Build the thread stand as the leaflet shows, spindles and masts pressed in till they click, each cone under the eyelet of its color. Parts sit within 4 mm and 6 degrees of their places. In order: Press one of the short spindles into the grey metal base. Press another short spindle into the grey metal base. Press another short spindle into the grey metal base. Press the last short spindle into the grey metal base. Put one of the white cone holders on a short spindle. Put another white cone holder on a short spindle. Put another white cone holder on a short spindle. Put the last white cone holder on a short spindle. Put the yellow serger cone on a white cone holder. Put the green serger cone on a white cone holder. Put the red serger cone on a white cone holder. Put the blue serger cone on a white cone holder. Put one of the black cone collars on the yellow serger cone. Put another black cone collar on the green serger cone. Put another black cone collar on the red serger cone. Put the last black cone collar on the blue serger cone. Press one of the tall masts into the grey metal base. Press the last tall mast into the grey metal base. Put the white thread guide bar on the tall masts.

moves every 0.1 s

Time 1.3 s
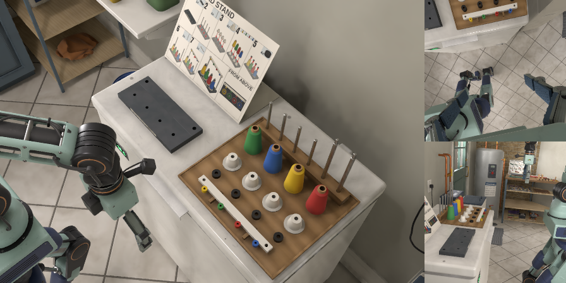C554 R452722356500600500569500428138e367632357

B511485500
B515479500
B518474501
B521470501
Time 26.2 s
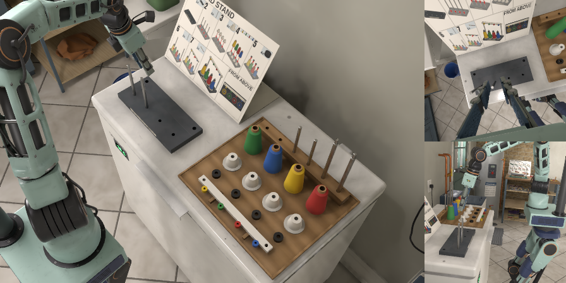C554 R452744494520597516562500422030e401645410

R545493481
R549498480
R550500480
R550500480500500500504
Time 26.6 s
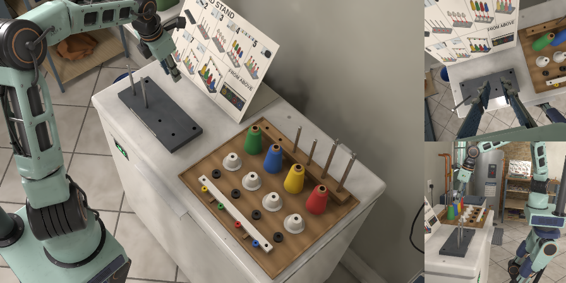C554 R473743485519597516563500422030e409643408

R550500480
R551500479
R549500480500500499500
R551500479
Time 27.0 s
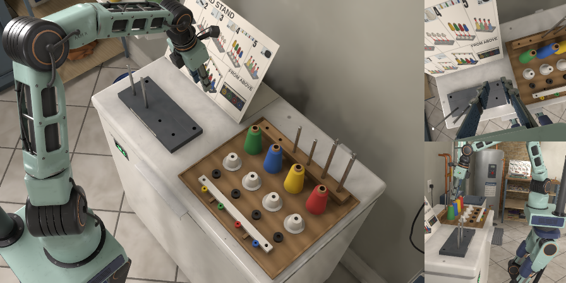C554 R495743476520597516563500422034e420643409

R550499480e522506506
R550499480e523507507
R550500480e526508506
R550500479e529509505
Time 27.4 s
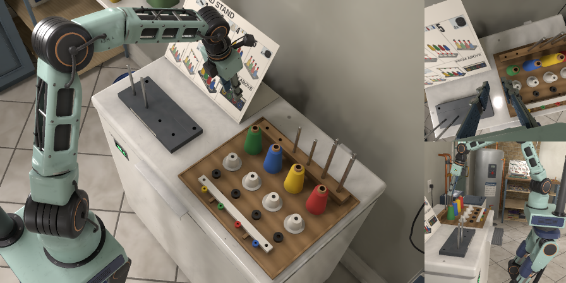C554 R514743468520597516563500422034e431646412

R550500479e530510504
R550499479e532512504
R550500480
R550500480
